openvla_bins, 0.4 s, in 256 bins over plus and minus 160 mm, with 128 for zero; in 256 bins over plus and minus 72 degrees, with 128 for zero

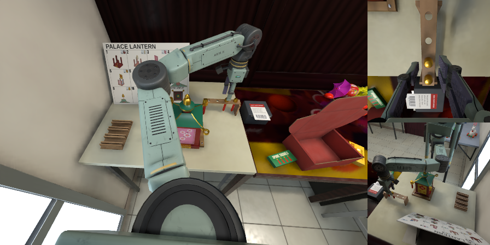R 218 -139 651, 0 63 78, 6 -78 63, 38. Base. Camera 548, 0 -63 -78

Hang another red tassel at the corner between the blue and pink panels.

128 137 139 128 128 128 21 128 128 128
